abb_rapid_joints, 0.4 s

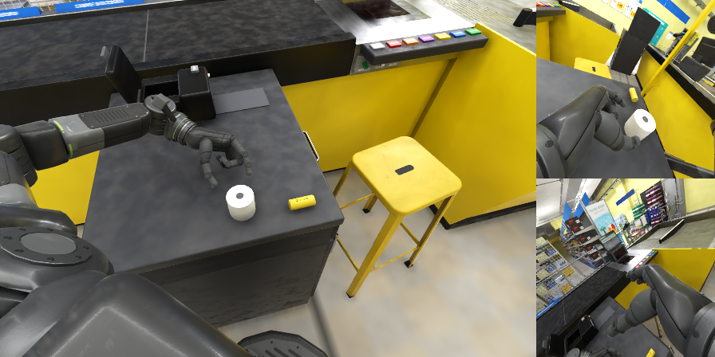R joints 112 22 -60 123 -125 88 -41, 386 81 474, 32 84 -44, 95 -31 9, 96, tips 15 -12 123, 21 106 124, 4 106 125, -13 107 122, -28 104 102. L joints 36 75 -53 84 152 -72 -33, 356 318 62, -51 -73 -46, -82 58 0, 44, tips 15 -6 124, 15 -87 125, 6 -44 74, -10 -40 66, -21 -39 59. Torso joints 273. Camera 85 43 527, 52 34 -79, 52 -86 -3
T_ROB_R: MoveAbsJ [111.5,21.5,-60.0,123.4,-125.1,88.2,-40.8], vmax, fine, tool0;
T_ROB_R: g_MoveTo 96.0;
T_ROB_R: Set_thumb [14.9,-12.0,123.1];
T_ROB_R: Set_index [21.1,105.6,124.2];
T_ROB_R: Set_middle [3.9,106.3,125.3];
T_ROB_R: Set_ring [-12.6,106.7,121.6];
T_ROB_R: Set_little [-28.2,104.3,102.2];
T_ROB_L: MoveAbsJ [35.9,75.3,-52.7,84.4,151.8,-72.4,-32.5], vmax, fine, tool0;
T_ROB_L: g_MoveTo 44.2;
T_ROB_L: Set_thumb [15.2,-6.0,124.2];
T_ROB_L: Set_index [15.1,-87.0,125.5];
T_ROB_L: Set_middle [6.0,-43.6,74.2];
T_ROB_L: Set_ring [-9.8,-40.3,65.7];
T_ROB_L: Set_little [-21.1,-39.0,59.4];
Set_torso [273.4];

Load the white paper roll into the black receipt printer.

T_ROB_L: MoveAbsJ [31.5,75.2,-53.6,88.9,152.2,-66.5,-35.4], vmax, fine, tool0;
T_ROB_L: g_MoveTo 42.3;
T_ROB_L: Set_thumb [15.2,-8.6,124.2];
T_ROB_L: Set_index [15.1,-84.6,125.5];
T_ROB_L: Set_middle [6.0,-43.5,73.6];
T_ROB_L: Set_ring [-9.8,-40.4,65.3];
T_ROB_L: Set_little [-20.8,-39.0,59.4];
